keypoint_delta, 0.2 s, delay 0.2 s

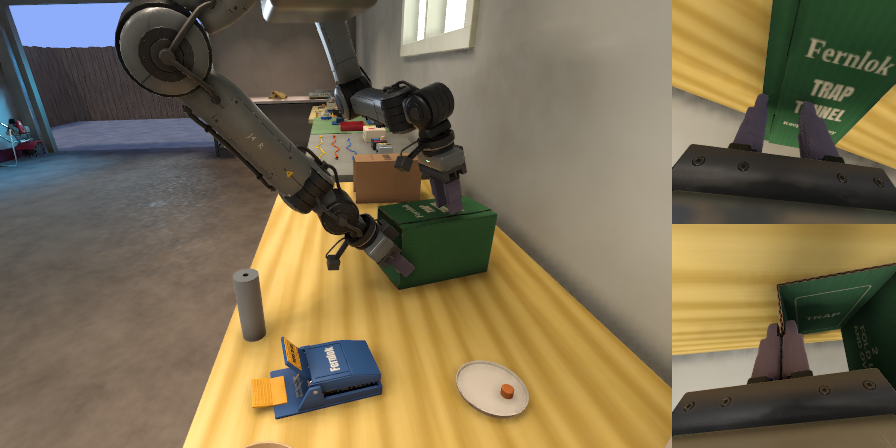R 135 391 650, 67 71 21, -31 1 95, 6. L 231 271 706, 29 96 6, -32 3 95, 36. Base. Camera 447, -1 40 91, 100 3 0

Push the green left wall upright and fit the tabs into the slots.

R499501500507500477493500521 L500484501502500499501499499 B500500500
